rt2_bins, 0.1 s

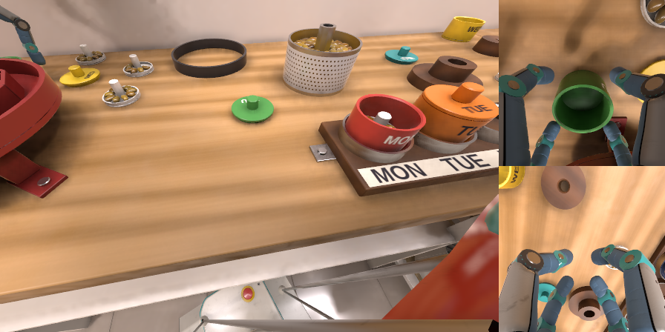R 242 -619 103, 1 1 -100, -65 76 0, 30, tips 0 -22 123, 22 0 123, 0 21 123, -22 0 123. L 568 147 31, 0 -1 -100, 42 -91 1, 76, tips 0 45 123, 45 0 123, 0 -45 123, -44 0 123. Base. Head -30 52. Camera 142 -37 148, 54 -31 -79, -50 -87 0

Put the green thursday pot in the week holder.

0 128 128 128 128 128 128 195 128 128 128 128 128 128 128 128 128 128 128 128 128 128 128 128 128 128 104 128 126 128 127 128 128 128 129 128 129 128 128 128 128 128 128 128
